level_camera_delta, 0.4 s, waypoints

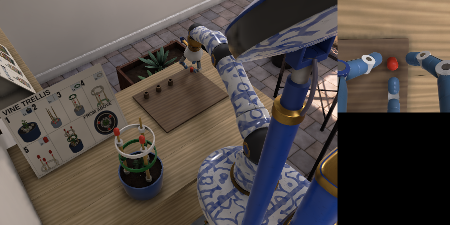R 66 1056 1266, -7 96 26, 99 4 11, 39, tips 0 -27 147, 24 14 147, -24 14 147. Base. Camera 1101, -3 74 67, 100 5 0

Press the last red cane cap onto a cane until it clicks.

R499513500495500499473t500513499i488493498m511493499 B500500500
